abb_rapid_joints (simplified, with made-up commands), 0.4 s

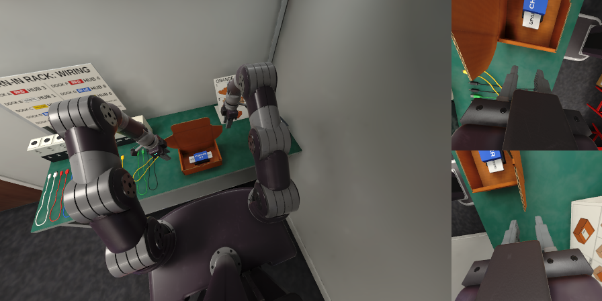R joints 6 51 -1 88 13 45 -106, 534 -205 996, -1 16 -99, 100 -1 -1, 32. L joints 1 39 16 99 24 29 -113, 462 152 960, -1 -20 -98, -100 1 0, 33. Torso joints 795. Base. Camera 8 -21 1654, 48 -16 -86, -32 -95 0
T_ROB_R: MoveAbsJ [6.3,51.2,-1.5,87.7,13.3,44.8,-105.6], v10, fine, tool0;
T_ROB_R: g_MoveTo 32.5;
T_ROB_L: MoveAbsJ [1.1,38.5,15.8,99.2,24.2,29.1,-113.3], v10, fine, tool0;
T_ROB_L: g_MoveTo 33.1;
Set_torso [794.7];
Set_base [0.0,0.0,0.0];

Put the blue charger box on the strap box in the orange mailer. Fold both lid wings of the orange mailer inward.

T_ROB_R: MoveAbsJ [6.3,51.1,-1.4,87.8,13.2,44.7,-105.6], v10, fine, tool0;
T_ROB_L: MoveAbsJ [4.0,46.8,7.6,83.5,14.4,44.4,-105.2], v300, fine, tool0;
Set_base [-0.1,0.0,0.0];
